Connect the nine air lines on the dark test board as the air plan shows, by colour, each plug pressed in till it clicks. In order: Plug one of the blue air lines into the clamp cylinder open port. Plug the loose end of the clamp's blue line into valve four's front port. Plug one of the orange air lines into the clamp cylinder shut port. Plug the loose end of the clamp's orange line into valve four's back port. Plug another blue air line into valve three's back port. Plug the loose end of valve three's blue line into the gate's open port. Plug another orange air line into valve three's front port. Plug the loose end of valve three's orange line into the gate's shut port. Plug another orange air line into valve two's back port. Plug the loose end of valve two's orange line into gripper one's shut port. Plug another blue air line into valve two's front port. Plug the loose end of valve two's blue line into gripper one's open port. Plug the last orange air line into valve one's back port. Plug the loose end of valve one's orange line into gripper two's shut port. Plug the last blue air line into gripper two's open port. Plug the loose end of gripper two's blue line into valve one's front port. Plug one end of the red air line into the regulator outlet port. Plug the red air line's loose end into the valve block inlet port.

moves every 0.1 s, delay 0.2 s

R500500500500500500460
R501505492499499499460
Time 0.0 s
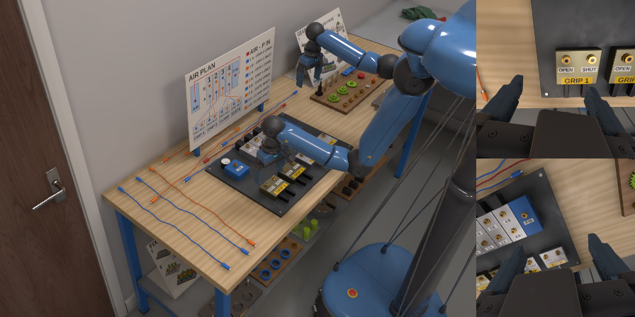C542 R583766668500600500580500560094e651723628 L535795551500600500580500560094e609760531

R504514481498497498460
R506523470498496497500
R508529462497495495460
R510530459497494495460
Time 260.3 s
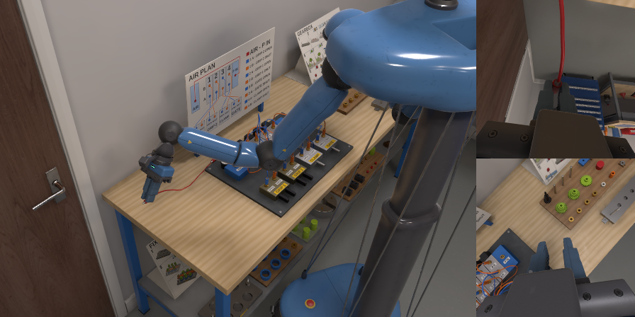C542 R628736667492582556598498518024e660744584 L433770497465584458573496432011e531741519

L473480443498495502500
L474480443499494502500
L476480447499494502500
L477480451499493502500
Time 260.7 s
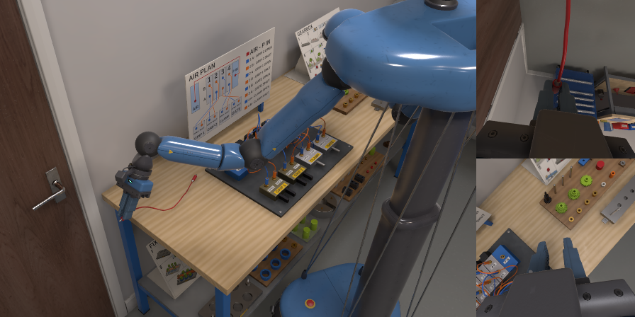C542 R628736667492582556598498518024e660744584 L419761469466582454579498438011e518731510

L480481456500493502500
L483482462501494501500
L495491486506494502500
L512502518514493503500
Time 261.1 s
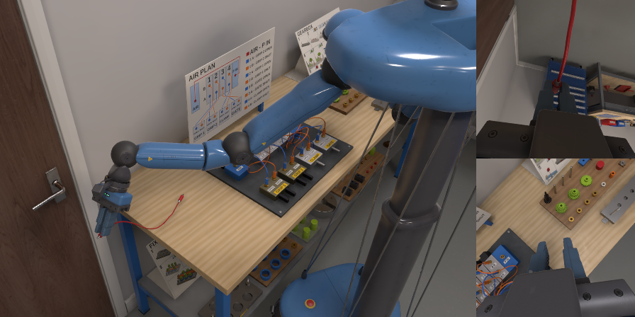C542 R628736667492582556598498518024e660744584 L409753448469581450585499447011e505717499

L525511543520493503500
L531512555522494502500
L534513559521497500500
L535514559520499499500
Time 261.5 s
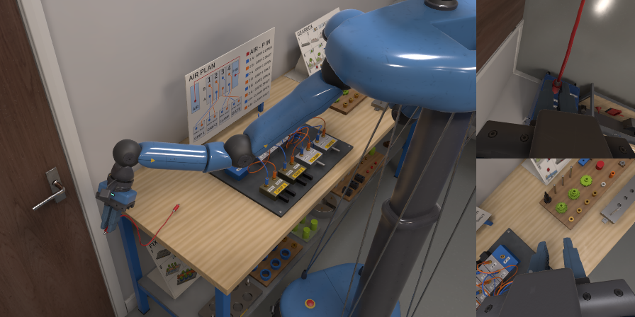C542 R628736667492582556598498518024e660744584 L415754457470589467589514457011e506718498

L536515558518500498500
L537515557516501497500
L537516557514502497500
L537517557513503496500
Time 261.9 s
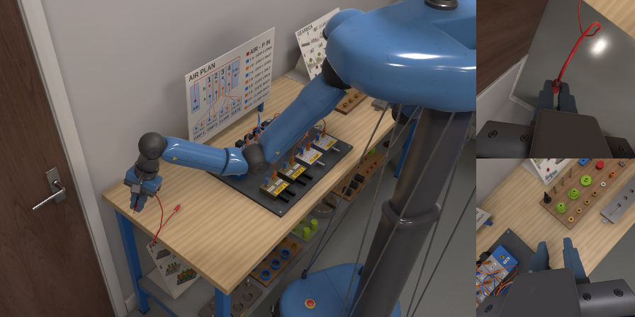C542 R628736667492582556598498518024e660744584 L431760482472596492590524463011e519731503

L536518557512503495500
L536518557511503495500
L535517558512504495500
L534516559513504494500
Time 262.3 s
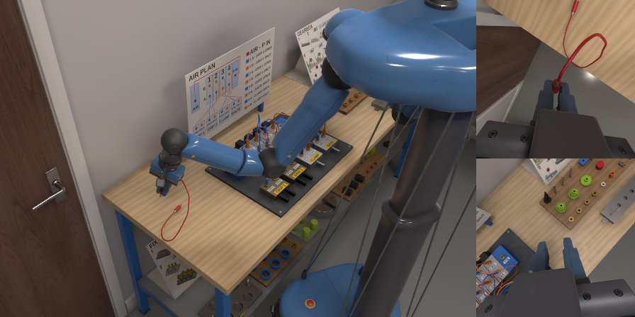C542 R628736667492582556598498518024e660744584 L447767506477597510590525464011e532741510

L534514560514504493500
L534511560515504493500
L535508560516504492500
L537506561516505490500
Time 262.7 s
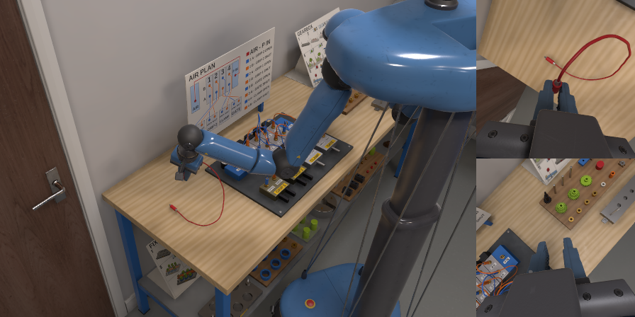C542 R628736667492582556598498518024e660744584 L462774531486595529590524464011e543746516

L538504560516505488500
L540502559517505487500
L542502557517506485500
L544502555517506483500
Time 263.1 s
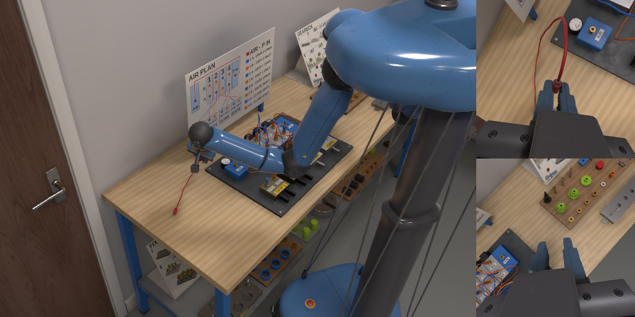C542 R628736667492582556598498518024e660744584 L478776557503586551591519463011e551749519

L543508550516506483500
L539518542514505484500
L529528529510503488500
L518537517506502492500
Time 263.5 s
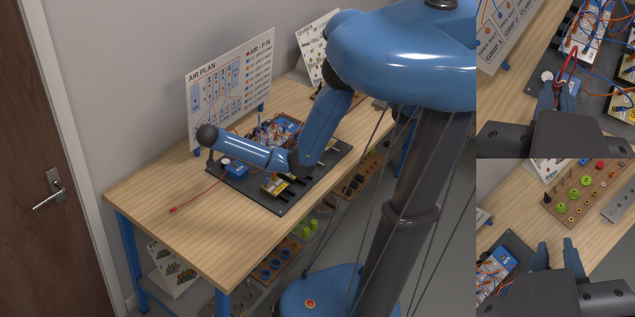C542 R628736667492582556598498518024e660744584 L496779579527569568591506458011e557750521

L510538508503501496500
L505534502
L503529499
L502523499
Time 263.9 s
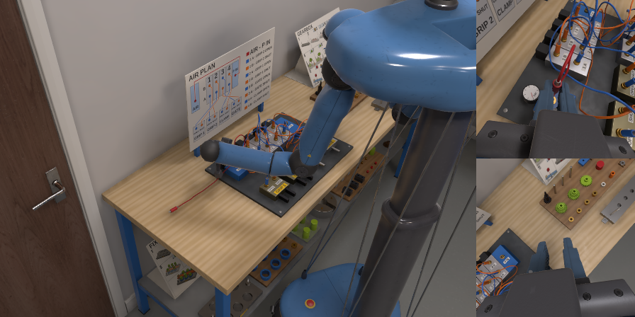C542 R628736667492582556598498518024e660744584 L504794586536559572590500456011e559751522

L502514499
L501505500
hold
hold
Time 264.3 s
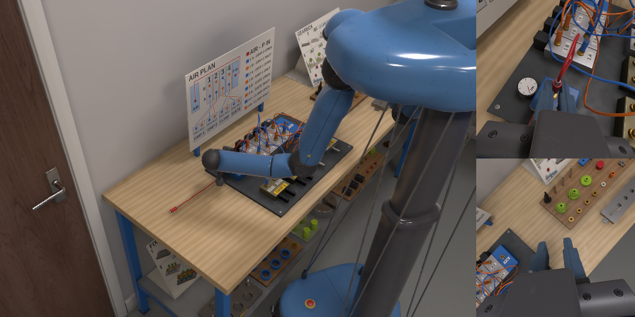C542 R628736667492582556598498518024e660744584 L504802586535560572590500456011e559751522

L499500500
L495500504
L491501507
L493505506
L498508502
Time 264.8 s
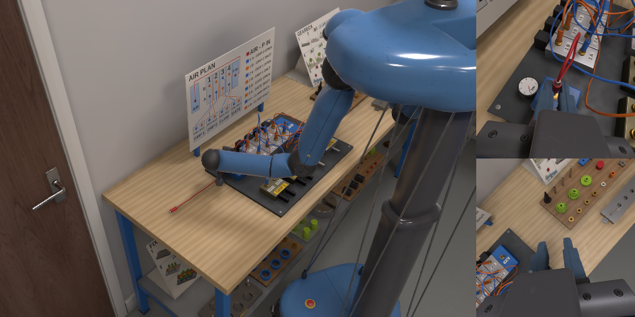C542 R628736667492582556598498518024e660744584 L503803586535560572590500456011e558750522

L503506497
L507502494
L510500492
L509500492
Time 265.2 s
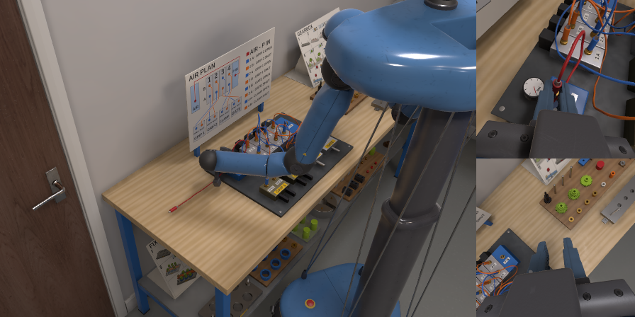C542 R628736667492582556598498518024e660744584 L502805587535560572590500456011e556750523

L508500493
L506500495
L506503495
L507505494
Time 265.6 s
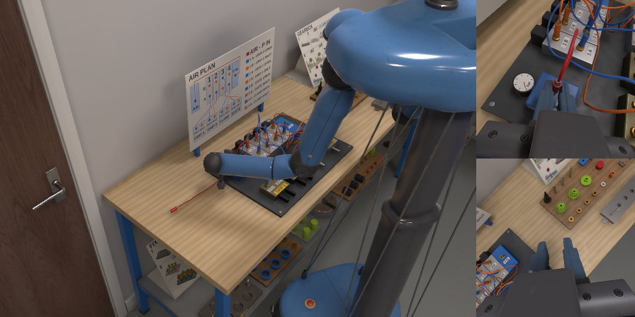C542 R628736667492582556598498518024e660744584 L506805584535560572590500456011e560751521

L508503493
L509500493
L506499495
hold
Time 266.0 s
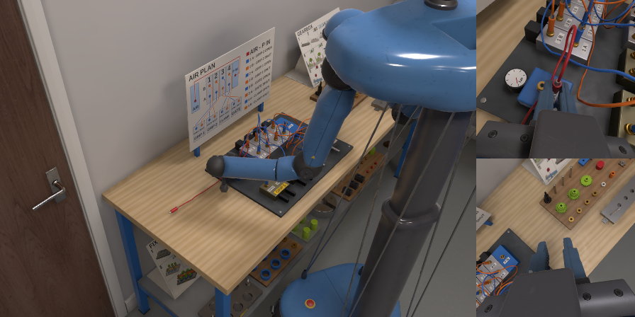C542 R628736667492582556598498518024e660744584 L509807582535560572590500456011e563751520

L497496502
L494493505
L491493507
L490495509
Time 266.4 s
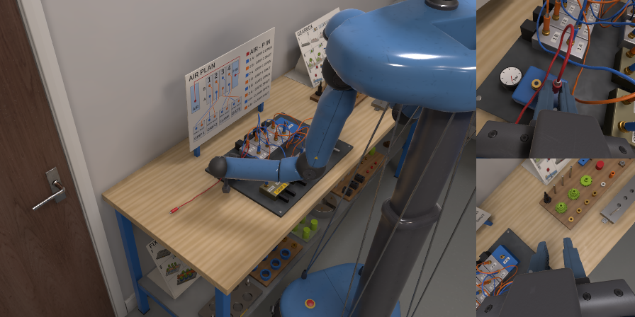C542 R628736667492582556598498518024e660744584 L510806581535560572590500456011e565752520

L490498509
L490499509
hold
L498499501
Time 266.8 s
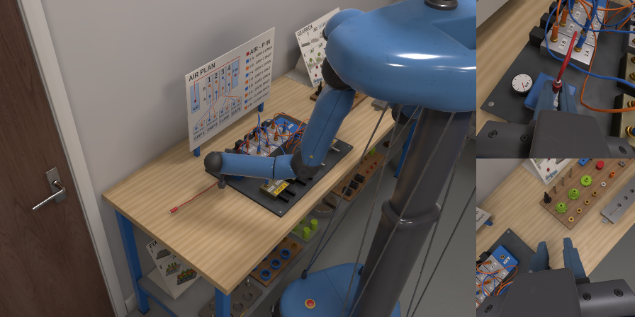C542 R628736667492582556598498518024e660744584 L506804584535560572590500456011e560751521

hold
hold
L500501500
L500502500
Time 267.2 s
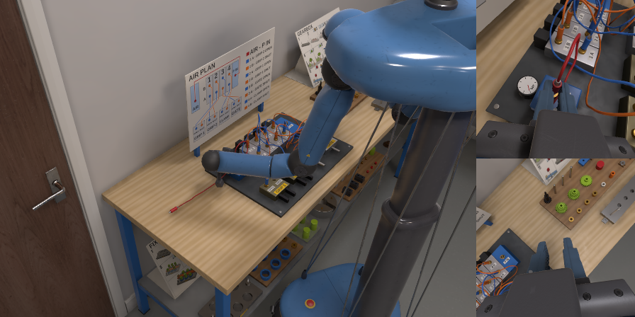C542 R628736667492582556598498518024e660744584 L504804586535560572590500456011e559751522

L500504500
L500506500
L500507500
L500506500
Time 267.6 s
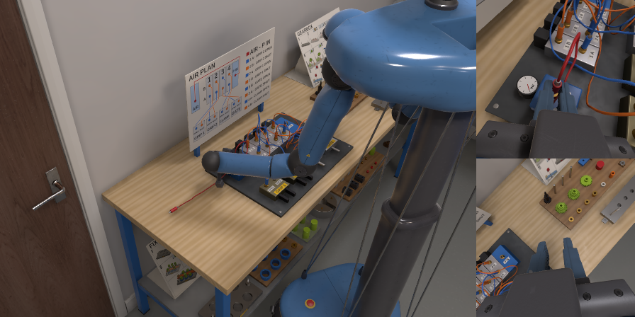C542 R628736667492582556598498518024e660744584 L504805586535560572590500456011e558751522

L499505499
hold
hold
L500507499498500500500
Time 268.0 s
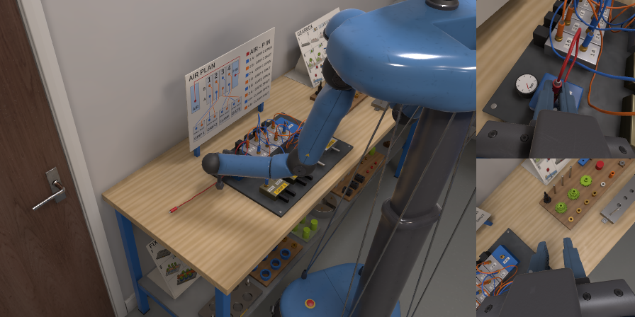C542 R629736667492582556598498518024e660744584 L504807586535559572590500456011e557750522

L500511499
L500513499
L499515499
L499512499
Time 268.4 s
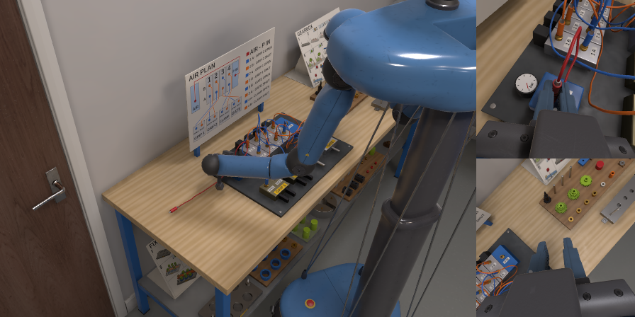C542 R629736667492582556598498518024e660744584 L504808586536559573590500456011e557750522

L499511499
L500507500
L500503500
L500501499
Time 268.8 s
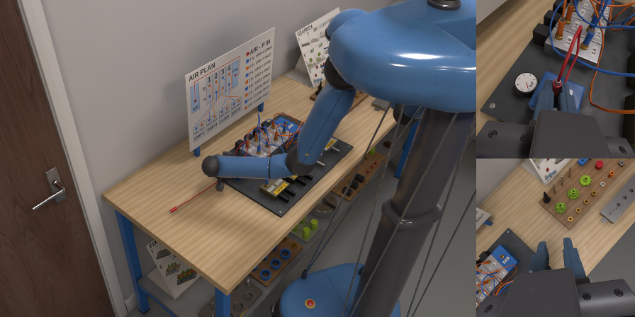C542 R629736667492582556598498518024e660744584 L504808586536558573590500456011e556750523

L499498499
hold
hold
L499498499
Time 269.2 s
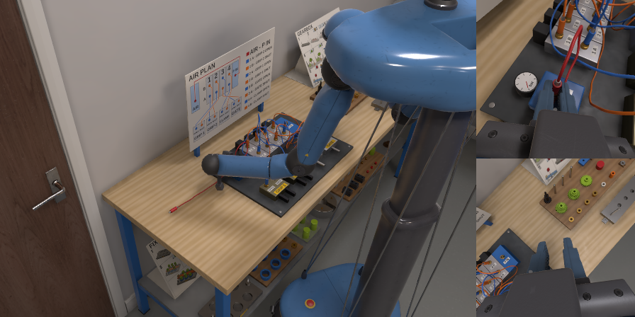C542 R628736667492582556598498518024e660745584 L504808586536560572590499456011e557750522

hold
hold
L500500499
hold
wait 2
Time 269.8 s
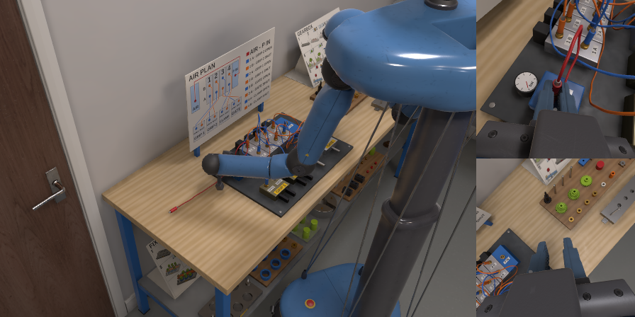C542 R628736667492582556598498518024e660744584 L504808586535560572590500456011e557750522

L500500500
hold
hold
hold
L500500500500500500513
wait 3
L499497498
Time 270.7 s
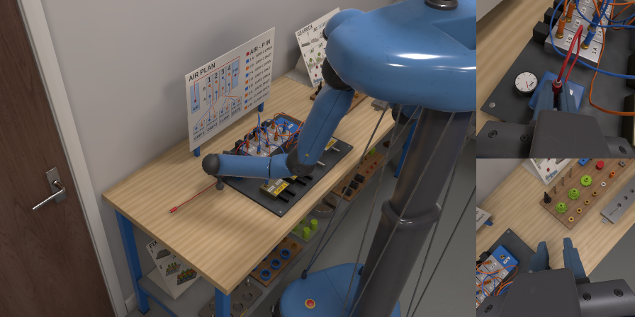C542 R628736667492582556598498518024e660744584 L504808586535560572590500456018e557750522

L494488489
L490477481
L487465476
L487456475
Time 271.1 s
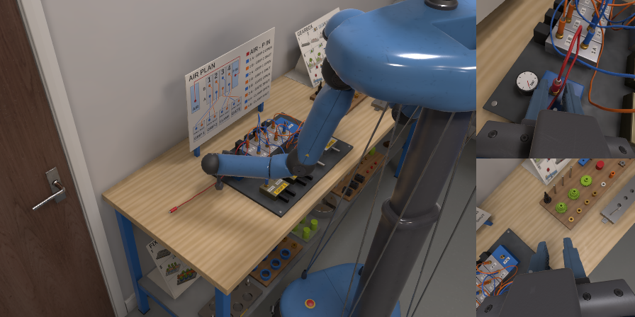C542 R628736667492582556598498518024e660744584 L503806584535560572590500456024e557750522

L487450479495500503500
L486454483488499507500
L479480482479498513500
L471507479471498518500
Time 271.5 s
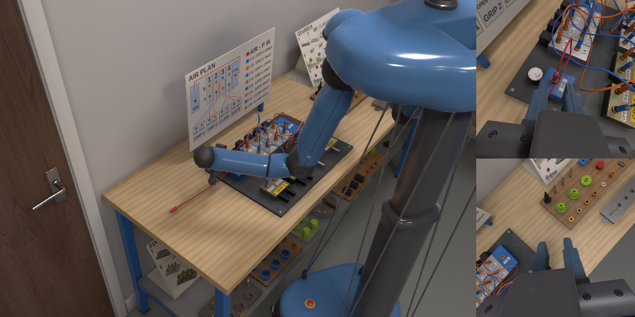C542 R628736667492582556598498518024e660744584 L498791575535561571590500456024e557750520

L467519478467500521500
L468520477466502522500
L471520479466505522500
L473519481466507522500
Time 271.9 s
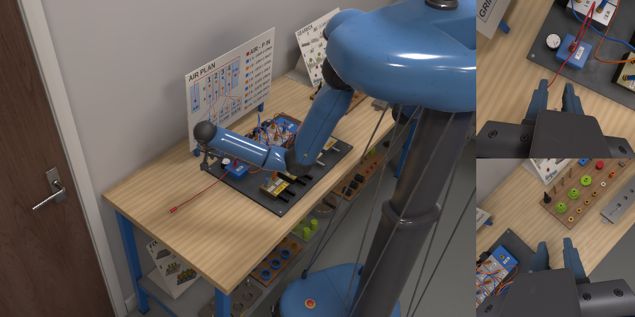C542 R628736667492582556598498518024e660744584 L486787565513591540590506457024e554750523

L474518480465507521500
L474518479465507520500
L474516479467506519500
L476513480469506518500
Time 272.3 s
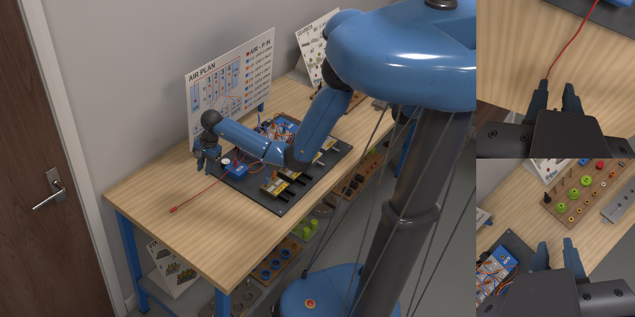C542 R628736667492582556598498518024e660744584 L474795556483598490583509446024e555749527

L478511484473506517500
L480511489477507515500
L482514493482508513500
L485518496486509510500
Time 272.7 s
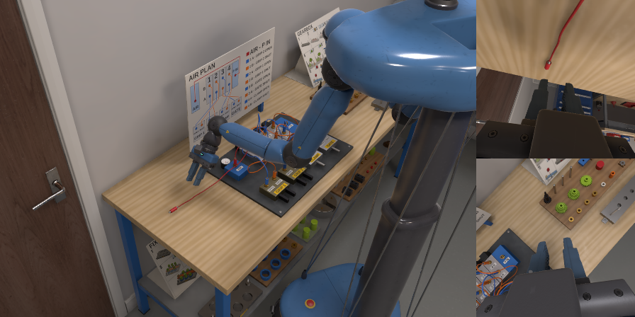C542 R628736667492582556598498518024e660744584 L463801547456576452577504436024e555749531

L490519497491507506500
L494517498496504503500
L498510499
hold
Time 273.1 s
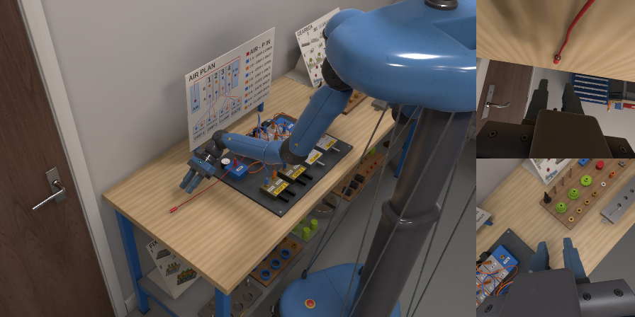C542 R628736667492582556598498518024e660744584 L456808545441557443569500428024e552748534

hold
L499500499
L494504493
L488508488
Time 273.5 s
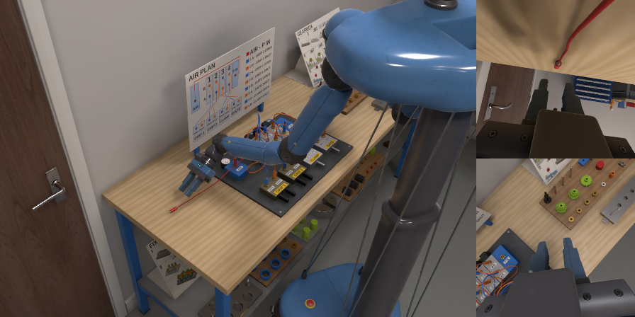C542 R628736667492582556598498518024e660744584 L456810545439556444568500427024e552748534

L485509485
L484509484
L486512485
L487513487
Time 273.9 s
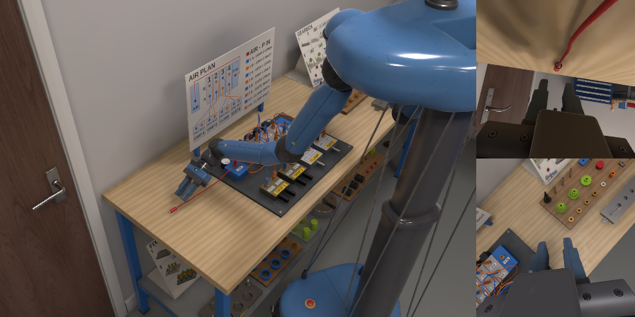C542 R628736667492582556598498518024e660744584 L451813540439556444568500427024e548746534

L491514491
L494514494
L497511496
L498507499
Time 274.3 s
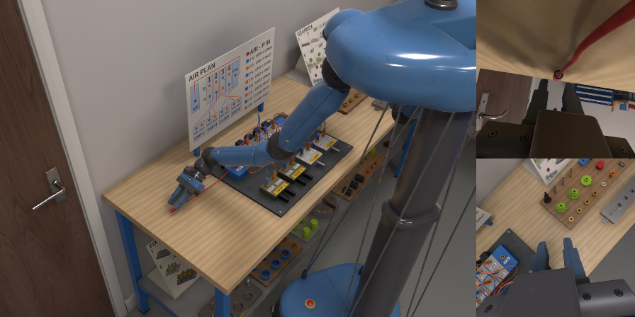C542 R628736667492582556598498518024e660744584 L446819535439556444568500427024e541744536

L499503500
L499503500500500500476
hold
hold
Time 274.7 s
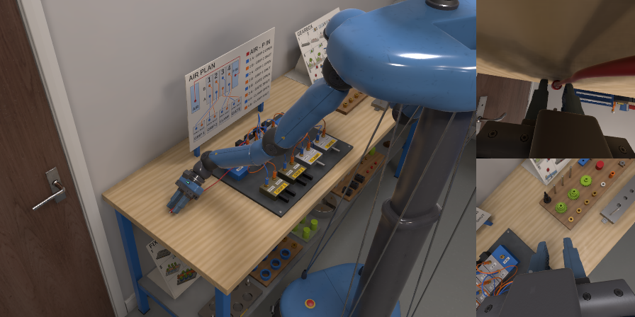C542 R629736667492582556598498518024e660744584 L445822534439556444568500427024e537741537

hold
hold
hold
hold
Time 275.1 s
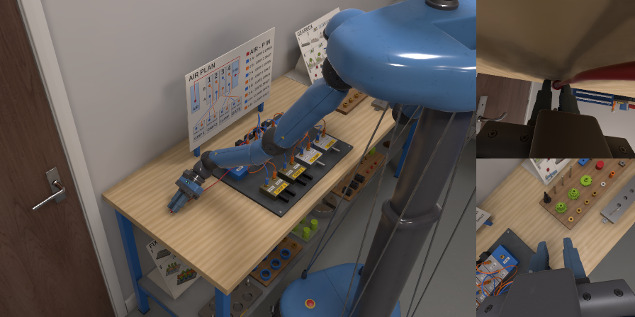C542 R629736667492582556598498518024e660744584 L445822534439555443568500427012e537741538

hold
L500491500
L501478502502498501500
L507465508508494504500
L516460515514490507500
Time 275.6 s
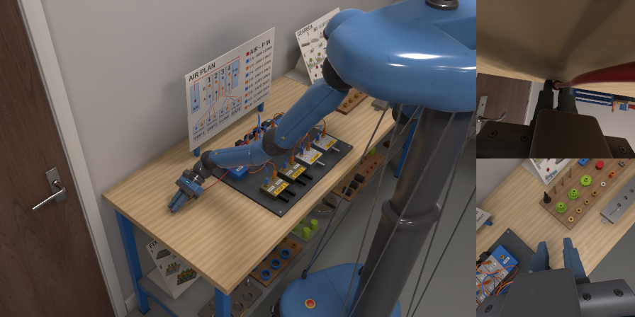C542 R628736667492582556598498518024e660744584 L445821534439556443568500427011e539742536

L525461522521484508500
L532465529527480509500
L536469536531479509500
L538472541533479507500
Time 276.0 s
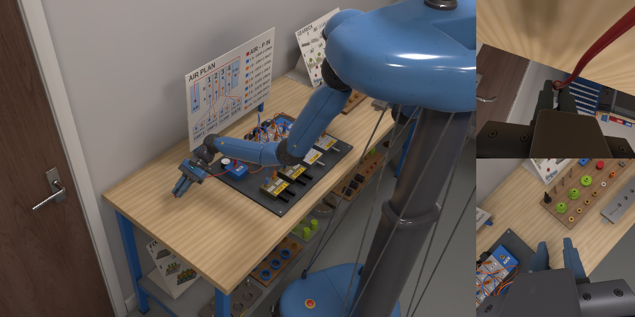C542 R628736667492582556598498518024e660744584 L451805540443562447577520440011e551748532

L538474545532482504500
L539475548530484502500
L540475550528487501500
L539476551526489499500
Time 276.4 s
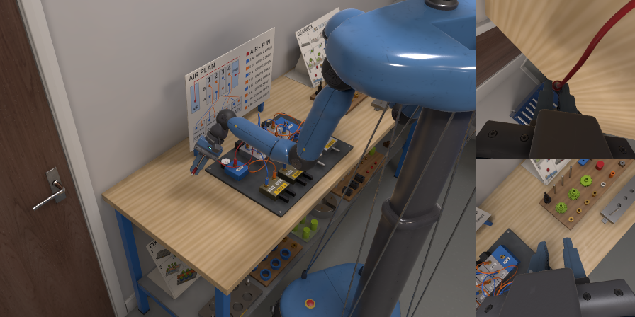C542 R628736667492582556598498518024e660744584 L467792557448578465586548481011e561750529

L539477553523491497500
L538478553521494497500
L538479553519495496500
L540480553517496495500
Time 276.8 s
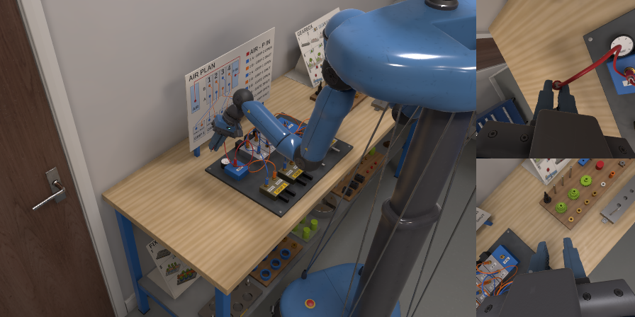C542 R628736667492582556598498518024e660744584 L482782576452587486586549513011e564751529

L542481552515497495500
L544482551515497495500
L545483550513497494500
L546484549512497494500
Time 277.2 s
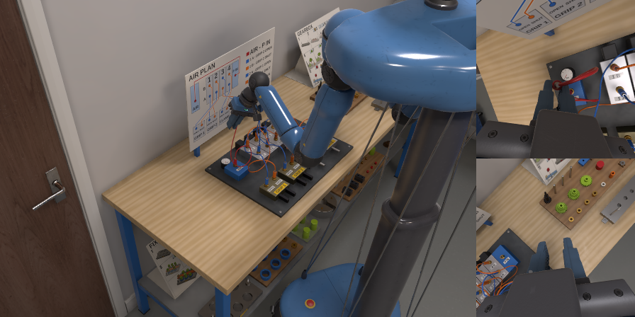C542 R628736667492582556598498518024e660744584 L502772602458590509587537532011e565750534

L548486547511497494500
L550487545511496494500
L552489543510493493500
L553492542509491493500
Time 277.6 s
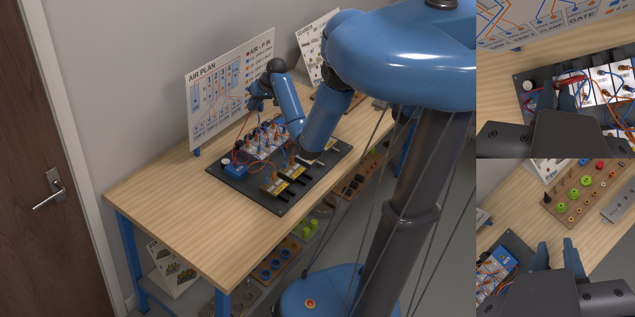C542 R628736667492582556598498518024e660744584 L522765623465591524588523541011e567749541

L553496541508487494500
L552502539507482495500
L546514537508476498500
L538527534508470501500
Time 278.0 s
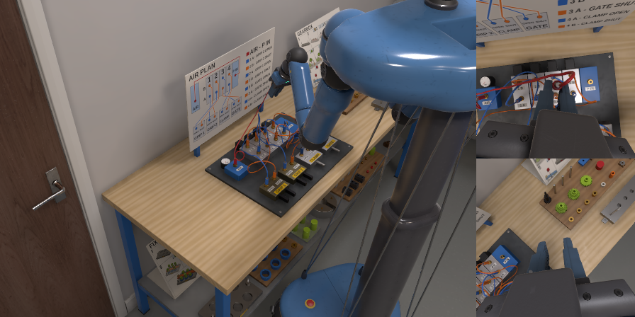C542 R628736667492582556598498518024e660744584 L545762641469590531582509556011e571745552

L526540525507473503500
L515548515506481505500
L506549507504489504500
L502545503503495501500
